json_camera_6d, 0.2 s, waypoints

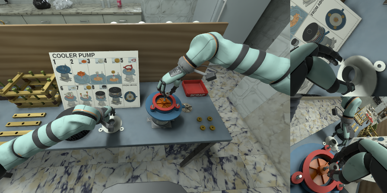R 90 -14 470, 0 65 76, -99 11 -9, 12, tips 13 26 104, 21 51 106, 5 52 104. L -168 112 568, -1 65 76, -13 75 -65, 51, tips 13 -8 105, 20 -71 105, 5 -71 105. Base. Head -2 41. Camera 551, 1 -65 -76
{"right": {"position": [0.090, -0.014, 0.470], "rotation": [0.146, 0.752, -0.643, -0.989, 0.114, -0.091], "gripper": 0.012, "thumb": [0.013, 0.026, 0.104], "index": [0.021, 0.051, 0.106], "middle": [0.005, 0.052, 0.104]}, "left": {"position": [-0.168, 0.112, 0.568], "rotation": [0.991, 0.104, -0.080, -0.131, 0.749, -0.649], "gripper": 0.051, "thumb": [0.013, -0.008, 0.105], "index": [0.020, -0.071, 0.105], "middle": [0.005, -0.071, 0.105]}, "base": [0.000, 0.000, 0.000], "head": [-0.041, 0.717]}

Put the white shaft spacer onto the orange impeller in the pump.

{"right": {"position": [0.082, -0.002, 0.478], "rotation": [0.146, 0.751, -0.644, -0.989, 0.109, -0.097], "gripper": 0.000, "thumb": [0.015, 0.037, 0.101], "index": [0.019, 0.044, 0.104], "middle": [0.005, 0.048, 0.103]}, "left": {"position": [-0.168, 0.112, 0.567], "rotation": [0.991, 0.108, -0.077, -0.132, 0.750, -0.648], "gripper": 0.051, "thumb": [0.012, -0.007, 0.105], "index": [0.020, -0.071, 0.105], "middle": [0.005, -0.071, 0.105]}, "base": [0.000, 0.001, 0.000], "head": [-0.040, 0.717]}
